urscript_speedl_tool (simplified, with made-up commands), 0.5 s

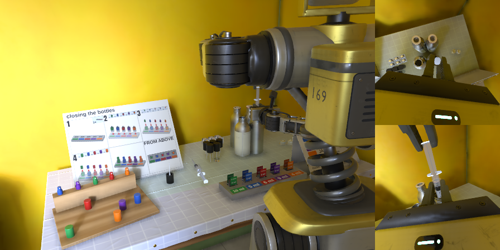R 290 327 1201, -5 -2 100, 100 0 5, 15. L 289 238 1203, 6 87 50, 99 0 -12, 16. Base. Camera 1293, -1 31 95, 100 4 0

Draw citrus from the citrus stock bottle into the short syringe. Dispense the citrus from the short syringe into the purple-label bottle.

right: speedl(in_tool([0.000, 0.000, 0.000, 0.00, 0.00, 0.00]), a=5)
right: rq_move(255)
left: speedl(in_tool([0.003, 0.000, -0.001, 0.00, 0.00, 0.00]), a=5)
left: rq_move(235)
set_base([0.000, 0.000, 0.000])
